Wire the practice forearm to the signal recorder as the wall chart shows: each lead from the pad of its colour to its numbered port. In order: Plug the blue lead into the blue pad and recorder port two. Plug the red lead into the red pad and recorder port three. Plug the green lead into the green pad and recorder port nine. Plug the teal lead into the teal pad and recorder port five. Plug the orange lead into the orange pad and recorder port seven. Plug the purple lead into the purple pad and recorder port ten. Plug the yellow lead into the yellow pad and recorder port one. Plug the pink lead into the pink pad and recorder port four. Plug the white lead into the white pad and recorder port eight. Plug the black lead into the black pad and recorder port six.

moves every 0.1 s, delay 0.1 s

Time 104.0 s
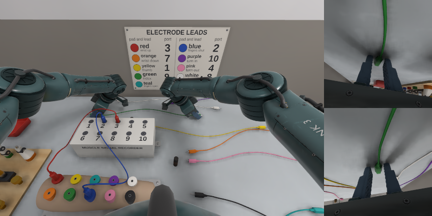C542 R541618370563577510484500599024e552547312 L420618373435576502498501400021e426544312 E500542

R500501500500500500476 L500503500499500499479
hold
hold
R500500500
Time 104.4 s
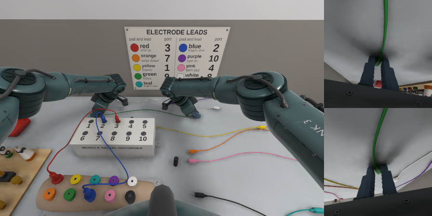C542 R541618370563577510484500599014e552547312 L420618374436577502498500400013e426544312 E500542

hold
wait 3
R499496500 L500498498
R498490501 L501492498
R497481501500500501500e501487502 L504481500
